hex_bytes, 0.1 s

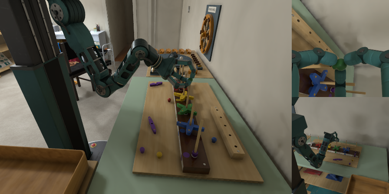R 184 270 579, 86 34 -39, -14 -58 -81, 14, tips 0 -15 136, 13 8 136, -14 8 136. Base. Camera 476, -1 51 86, 100 1 0

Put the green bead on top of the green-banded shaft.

7EB7F1808800800800FFD800800800800800800800800800800800800
